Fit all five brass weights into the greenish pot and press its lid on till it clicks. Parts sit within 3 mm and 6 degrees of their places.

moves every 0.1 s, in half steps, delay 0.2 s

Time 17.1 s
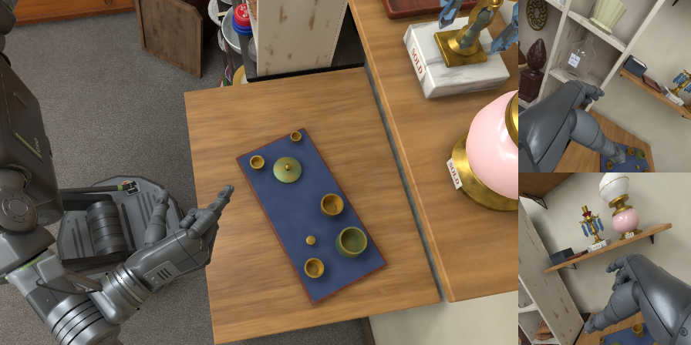C569 R480644294522530593592463490059t515494625i515593626m506544574r490540566l479539560e426713233 L434626415568536437430506429096t515512623i521394624m504394625r487393622l472396602e369670478

R587558525506512531500t500510501i501488500m500500499r500500499l500500499
R585564529503514531500t500502500i500498500m500499500r499500500l500499500
R581568531500514532500t500510500i500492500m500500499r500500499l500500499e517482504
R574572534499514530500t500498499i500505499m500500501r500500501l500500501e522486510
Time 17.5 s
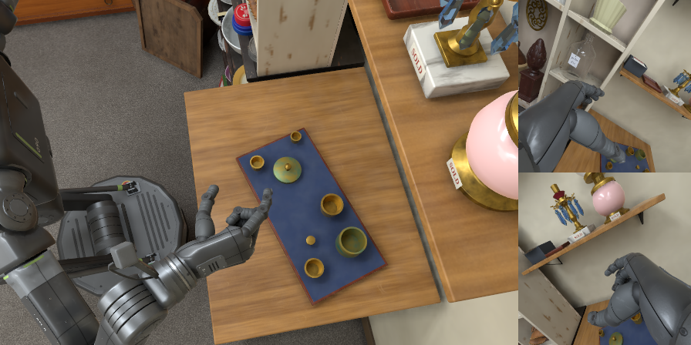C569 R495654297522531593597481484046t515505625i515588626m506544574r490540566l479539559e426711232 L435626415568536437430506428096t515512623i521394624m504394625r487393622l472396602e369670478

R570574536498516528500i500503500e528492516
R567578536495516525500e532502527
R563582539493516524500t500498500
R559584538491516523500
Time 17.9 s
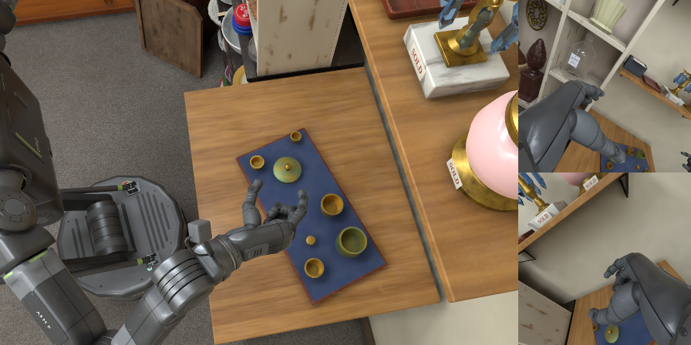C569 R511669304523536590597502474043t515507624i515587625m506544574r490540566l479539560e430708234 L435627415568536437430506428096t515512623i521394624m504394625r487393622l472396602e369670478

R554588537489516524500
R548586536486518520500
R545588533485518519500
R541592533481518516500
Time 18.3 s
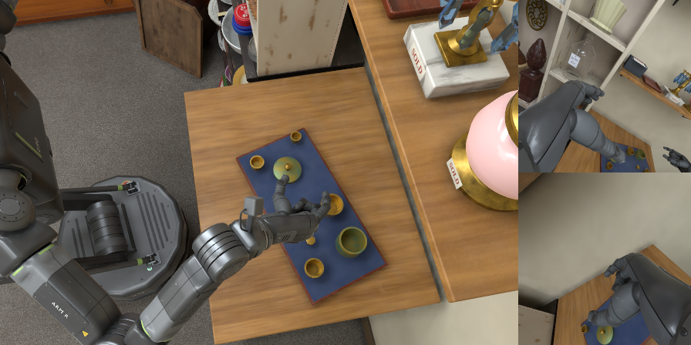C569 R524687311526546585591517463046t515505624i515588626m506544575r490540567l479539560e438710242 L435627415568536437430506428096t515512623i521394624m504394625r487393622l472396602e369670478

R539592532480518515500e529524554
R537596528478520511500
R535596524474520509500
R532592517471520504500
